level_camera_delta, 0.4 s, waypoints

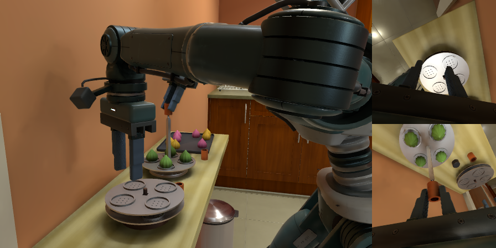R -50 128 838, -38 87 -33, 66 0 -75, 23. L -102 185 483, -2 100 1, -65 -2 76, 46. Base. Camera 1188, 0 21 98, 100 -1 0

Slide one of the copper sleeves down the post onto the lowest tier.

R498586501501501500496 L500500500 B500500500
